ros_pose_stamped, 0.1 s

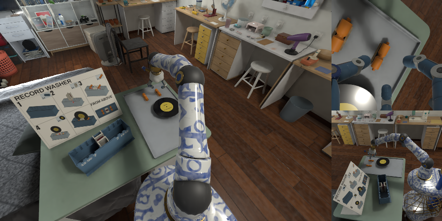R 712 -213 102, 34 -17 -92, 0 -98 18, 58, tips 0 -37 147, 32 19 147, -32 18 146. Base. Camera 10 112 705, 58 -32 -75, -49 -87 0
pose: {position: {x: 0.7117, y: -0.2132, z: 0.1023}, orientation: {x: 0.981, y: 0.015, z: 0.172, w: 0.092}}
gripper: {position: 0.0582}
thumb: {thumb_x: 0.0000, thumb_y: -0.0372, thumb_z: 0.1470}
index: {index_x: 0.0318, index_y: 0.0187, index_z: 0.1466}
middle: {middle_x: -0.0324, middle_y: 0.0182, middle_z: 0.1465}
base: {forward: 0.0000, left: 0.0000, turn_left: 0.000}

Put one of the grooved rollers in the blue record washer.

pose: {position: {x: 0.7199, y: -0.2213, z: 0.0850}, orientation: {x: 0.981, y: 0.011, z: 0.166, w: 0.097}}
gripper: {position: 0.0580}
index: {index_x: 0.0321, index_y: 0.0188, index_z: 0.1467}
middle: {middle_x: -0.0323, middle_y: 0.0182, middle_z: 0.1473}
base: {forward: 0.0000, left: -0.0002, turn_left: 0.000}
